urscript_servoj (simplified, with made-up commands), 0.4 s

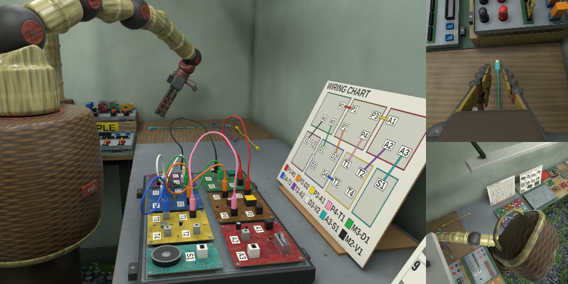R joints -78 64 18 35 24 84 -133, 74 745 884, -47 -22 -85, -40 92 -2, 25. Torso joints 260. Base. Camera 711 -701 1160, -25 93 -26, 96 26 1
servoj([-1.3585, 1.1213, 0.3117, 0.6054, 0.4272, 1.4613, -2.3150])
rq_move(206)
set_torso([0.260])
set_base([0.000, 0.000, 0.0000])

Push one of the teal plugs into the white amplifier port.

servoj([-1.3807, 1.1386, 0.3421, 0.6112, 0.4391, 1.3954, -2.3570])
set_base([0.000, 0.000, 0.0002])
